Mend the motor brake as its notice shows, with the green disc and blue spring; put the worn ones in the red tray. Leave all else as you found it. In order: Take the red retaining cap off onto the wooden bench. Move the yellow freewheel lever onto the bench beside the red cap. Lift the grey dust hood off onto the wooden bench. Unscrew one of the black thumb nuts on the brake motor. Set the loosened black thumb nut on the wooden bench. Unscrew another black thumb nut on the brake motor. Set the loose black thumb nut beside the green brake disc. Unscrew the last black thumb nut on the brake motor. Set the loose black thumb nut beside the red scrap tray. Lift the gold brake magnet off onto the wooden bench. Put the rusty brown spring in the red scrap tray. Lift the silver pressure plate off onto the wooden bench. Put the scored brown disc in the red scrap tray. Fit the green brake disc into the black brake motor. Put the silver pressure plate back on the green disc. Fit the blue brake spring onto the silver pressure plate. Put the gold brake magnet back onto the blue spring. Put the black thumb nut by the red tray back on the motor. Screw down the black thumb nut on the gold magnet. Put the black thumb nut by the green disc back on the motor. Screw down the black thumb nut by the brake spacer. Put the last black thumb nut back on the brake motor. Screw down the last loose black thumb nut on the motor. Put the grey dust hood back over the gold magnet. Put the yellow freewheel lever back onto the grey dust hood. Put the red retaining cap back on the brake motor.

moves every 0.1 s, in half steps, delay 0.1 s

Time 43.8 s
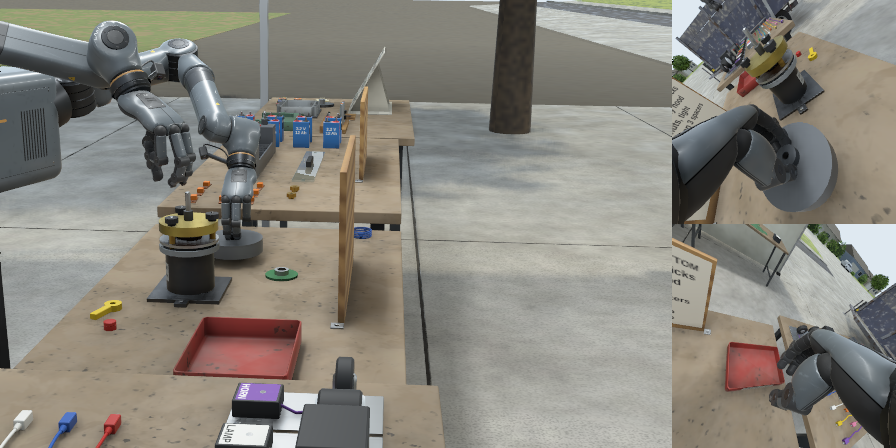C515 R430569590500600500577500436033t517522623i526571625m506572625r487541567e319511598 L441625704500600500496500600027t516476623i525432625m506432625r486458556e399541797

L498500500
hold
hold
L500504500
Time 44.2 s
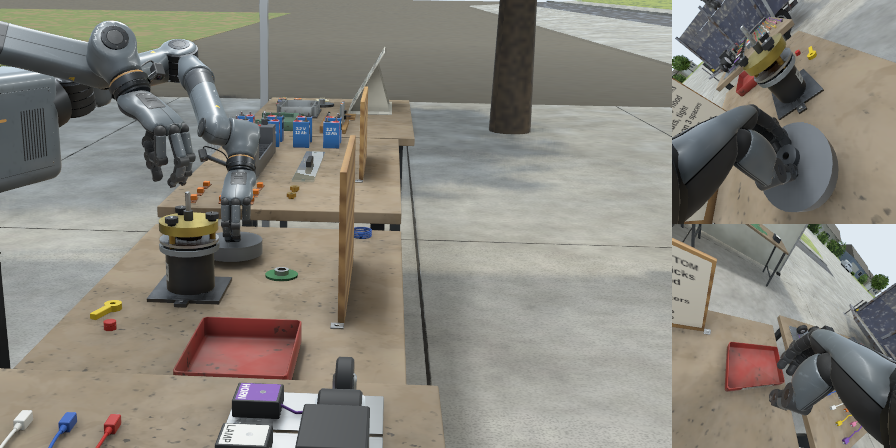C515 R430569590500600500577500436033t517522623i526571625m506572625r487541567e319511598 L441626704500600500496500600027t517476623i525432625m506433624r486457556e399541797

L500512500
L500516500
L500516500
L500512500
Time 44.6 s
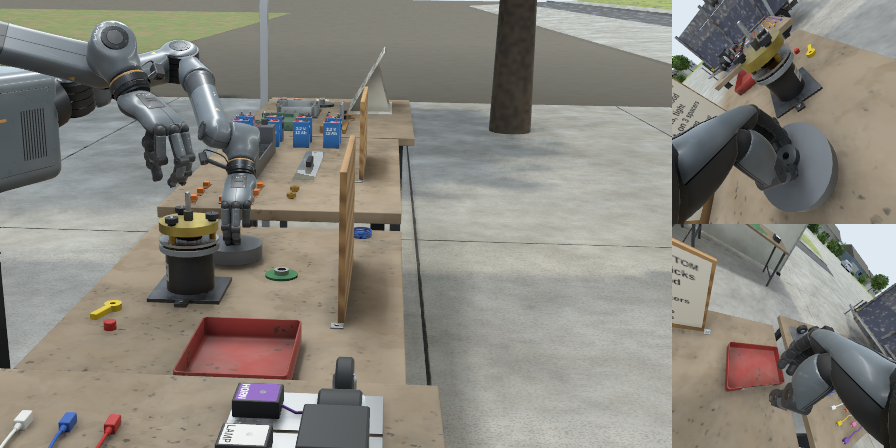C515 R430569590500600500577500436033t517522623i526571625m506572625r487541567e319511598 L441628704500600500496500600027t517476623i525432625m506433624r486457556e399542796

L500510500
hold
hold
hold
